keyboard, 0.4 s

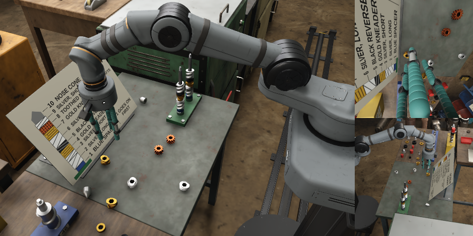R -226 714 660, 2 100 0, 89 -2 46, 47. Base. Camera 841, 0 70 71, 100 1 0

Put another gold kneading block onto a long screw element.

> a27 f63 s24 q5
